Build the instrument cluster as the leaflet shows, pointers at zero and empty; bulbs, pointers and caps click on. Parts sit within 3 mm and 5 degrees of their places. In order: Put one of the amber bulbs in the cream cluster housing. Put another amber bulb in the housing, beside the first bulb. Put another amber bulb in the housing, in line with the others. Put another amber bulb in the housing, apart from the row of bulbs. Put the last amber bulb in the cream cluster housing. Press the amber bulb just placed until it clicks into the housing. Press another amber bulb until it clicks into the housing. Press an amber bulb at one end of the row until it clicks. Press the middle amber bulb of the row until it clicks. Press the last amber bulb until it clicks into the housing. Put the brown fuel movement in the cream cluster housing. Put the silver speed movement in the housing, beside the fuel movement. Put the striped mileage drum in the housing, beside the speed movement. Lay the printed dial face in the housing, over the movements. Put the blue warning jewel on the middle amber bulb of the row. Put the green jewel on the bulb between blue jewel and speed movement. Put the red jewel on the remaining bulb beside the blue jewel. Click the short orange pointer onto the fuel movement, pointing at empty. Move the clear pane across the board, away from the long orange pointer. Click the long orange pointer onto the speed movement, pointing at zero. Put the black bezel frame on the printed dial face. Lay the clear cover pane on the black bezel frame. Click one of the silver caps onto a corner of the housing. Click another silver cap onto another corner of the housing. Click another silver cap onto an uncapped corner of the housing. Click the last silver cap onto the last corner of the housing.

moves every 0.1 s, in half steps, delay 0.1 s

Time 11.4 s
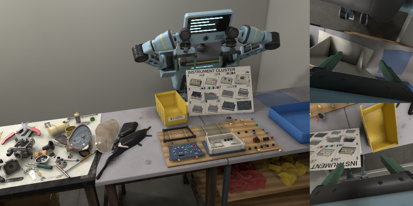C528 R540632606500600500401500486110e469604619 L617638632499600500599501516110e689605647

hold
R500494500e506512486 L500494500e497514484
R501480502e517528466 L499480502e488530462
R500466500e519518467 L498466501e479532452
R498454501498500501500e515486487 L500454500498500501500e473524454
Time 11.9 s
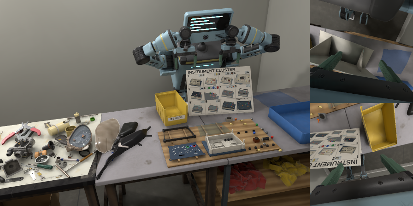C528 R540627606500600500401500486110e472607614 L617634632499600499599501516110e687610640

R501450502e507464502 L501452502e479500473
R501458502e502460506 L501460502e489478493
R500460500e500460506 L500460500e495462504
R499462498e500460506 L499460498e498458507
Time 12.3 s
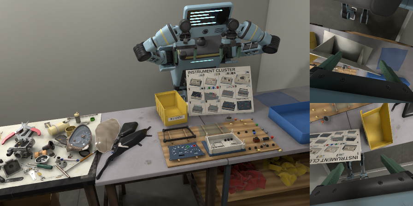C528 R539617606500600499401500486110e473598615 L617623632499600499599501516110e684606637

R501466498e500462506 L499466498502500499500e500462506
R501476498502500499500e497468505 L499478498e502470506
hold
hold
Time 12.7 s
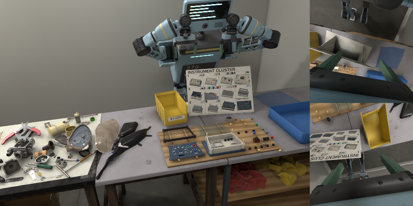C528 R540612606500600500401500486110e472592616 L617618632499600499599501516110e684600638

R500502500 L502500499
hold
hold
hold
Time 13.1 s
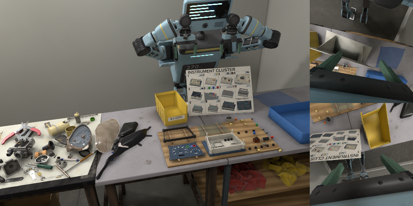C528 R540612606500600500401500486110e472592615 L617618632499600499599501516110e684600638

B498495495
B494487488
B490479482
B487473477
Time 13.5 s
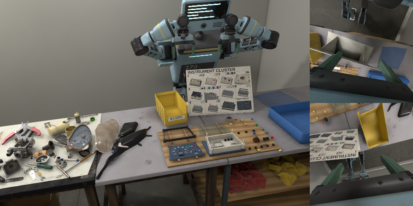C528 R534612608500600500401500488110e468592618 L612619632499600500599501513110e681600637

B486471475
B487472475
B488475478
B491480483
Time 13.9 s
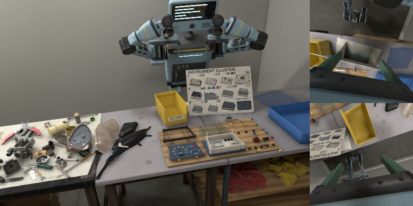C528 R510612616500600500400500496110e444592633 L590618634499600500600501505110e658600633

B495488489
B498495495
B501495496
B502488491
